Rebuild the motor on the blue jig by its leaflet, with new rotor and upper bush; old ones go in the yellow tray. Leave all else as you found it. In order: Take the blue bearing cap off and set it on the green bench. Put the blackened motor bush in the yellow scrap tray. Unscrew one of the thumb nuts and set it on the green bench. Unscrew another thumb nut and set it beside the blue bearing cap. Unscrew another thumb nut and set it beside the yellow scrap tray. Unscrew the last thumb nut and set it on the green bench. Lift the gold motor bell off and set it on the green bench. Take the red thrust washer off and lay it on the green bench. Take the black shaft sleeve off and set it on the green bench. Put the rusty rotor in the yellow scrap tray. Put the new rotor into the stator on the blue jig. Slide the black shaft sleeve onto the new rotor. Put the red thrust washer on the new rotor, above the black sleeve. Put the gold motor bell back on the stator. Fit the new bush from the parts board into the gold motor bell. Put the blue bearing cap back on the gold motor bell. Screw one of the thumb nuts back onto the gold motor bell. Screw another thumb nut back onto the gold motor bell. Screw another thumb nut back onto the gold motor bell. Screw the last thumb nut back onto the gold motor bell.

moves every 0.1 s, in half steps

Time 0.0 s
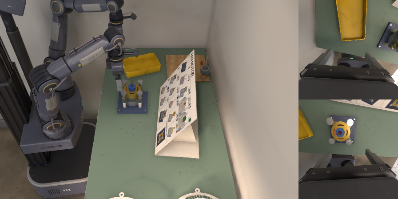C547 R464725492500600500514500401110e398686454 L458729568500600500514500401110e386687593

R498498499 L498498499
L498500499
R498500499
Re498494499 L497500501e499494502
R497500501 Le497488501
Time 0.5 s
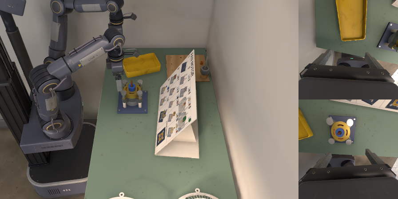C547 R464725492500600500514500401110e398686454 L458729568500600500514500401110e386686593

Re499484497 Le497484501
Re499484497 Le499484502
Re497482497 Le499482504
Re497478497 Le499478504
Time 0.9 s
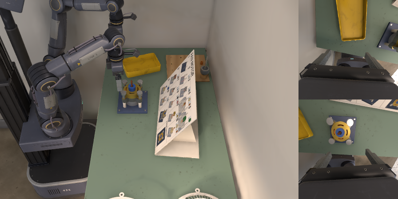C547 R464725492500600500514500401110e397683453 L458729568500600500514500401110e385683594

Re497474497 Le497474503
Re497472497 Le497472501
Re497470497 Le499470502
R498500499e497468497 L498500499e499468502
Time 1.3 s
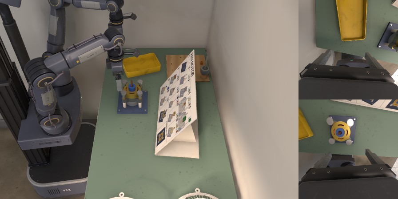C547 R463725492500600500514500401110e397677453 L458729568500600500514500401110e384677594

Re497466497 Le501466503
Re499462497 Le501464503
Re498462499 Le501462503
Re500460500 Le502462501
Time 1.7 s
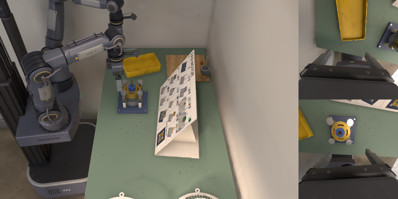C547 R464725492500600500514500401110e396669452 L458729568500600500514500401110e384669595

Re503460499 Le504460501
Re503460499 Le506460502
Re504460500 Le506460500
Re504458501 Le506460500
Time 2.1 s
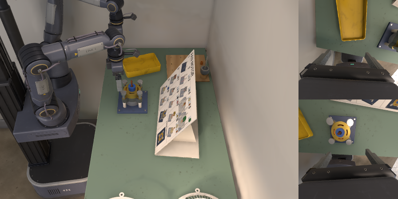C547 R464725492500600500514500401110e397660452 L458729568500600500514500401110e385660595

Re506460502 Le506462500
Re506460500 Le509462499
Re508460501 Le509460499
Re510460502 Le511460498
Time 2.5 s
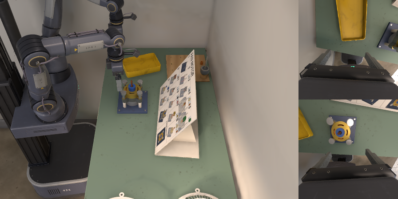C547 R463725492500600500514500401110e398651452 L458729568500600500514500401110e387652595

Re509460504 Le513462499
Re511460504 Le513462499
Re512460502 Le513462499
Re514460503 Le516462498
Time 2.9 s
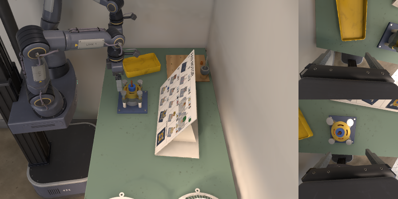C547 R464725492500600500514500401110e400642453 L458729568500600500514500401110e390643595

Re515460506 Le516462498
Re515462506 Le516464498
Re516462504 Le518464498
R498498499e518464505 Le519466496
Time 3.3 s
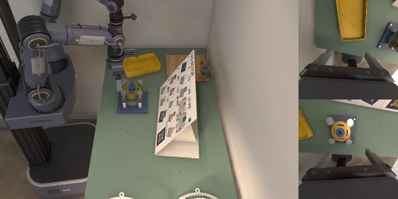C547 R463725492500600500514500401110e403634454 L458730568500600500514500401110e393635594

Re519464505 Le519466496
Re519464507 Le520466497
Re521464508 Le521466495
Re519468505 Le521470495
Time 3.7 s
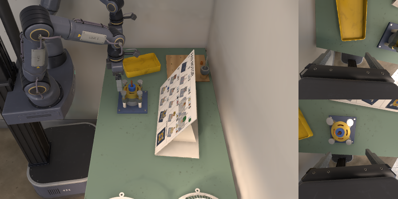C547 R464725492500600500514500401110e407626455 L458729568500600500514500401110e397628593

Re518474505 L498498499e519476496
Re515478506 Le516478498
Re513480505 Le513482499
R498496499e511482504 Le511484498
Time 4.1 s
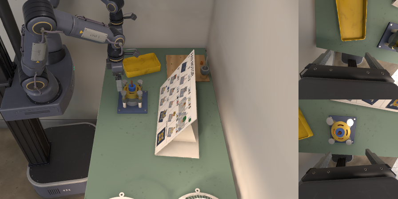C547 R464725492500600500514500401110e411621456 L458730568500600500514500401110e401623593

Re509486504 Le510486497
hold
Re508492501 L498496499e506492500
Le506492500
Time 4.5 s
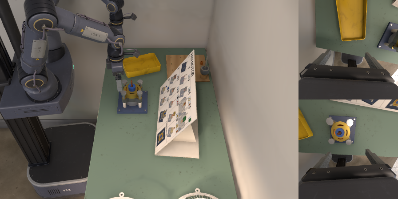C547 R464725492500600500514500401110e412619457 L458729568500600500514500401110e402621593

hold
hold
L497498501
hold
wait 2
